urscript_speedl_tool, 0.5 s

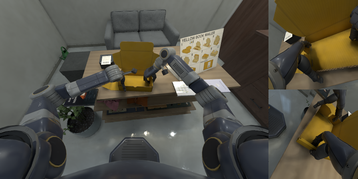R 123 519 438, 23 97 -1, -97 23 4, 8, tips 13 34 123, 20 58 124, 5 58 123, -10 43 56, -23 42 51. L -77 510 425, 13 99 1, 19 -1 -98, 96, tips 15 25 116, 21 -118 116, 5 -118 118, -14 -120 113, -28 -116 93. Base. Head 0 54. Camera 552, 0 81 58, 100 0 0

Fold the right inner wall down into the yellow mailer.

speedl(in_tool([0.001, 0.000, 0.010, -0.40, 0.01, 0.00]), a=5) # right
rq_move(255) # right
set_thumb([-0.004, -0.023, 0.012]) # right
set_index([0.004, 0.014, 0.007]) # right
set_middle([0.000, 0.012, 0.007]) # right
set_ring([0.000, 0.000, 0.000]) # right
set_little([0.000, 0.000, 0.000]) # right
speedl(in_tool([0.000, 0.000, 0.000, 0.00, 0.00, 0.00]), a=5) # left
rq_move(0) # left
set_thumb([0.000, 0.000, 0.000]) # left
set_index([0.000, 0.000, 0.000]) # left
set_middle([-0.002, 0.000, 0.000]) # left
set_ring([0.002, 0.002, 0.000]) # left
set_little([0.000, 0.000, 0.000]) # left
set_base([0.000, 0.000, 0.000])
set_head([0.00, 0.00])
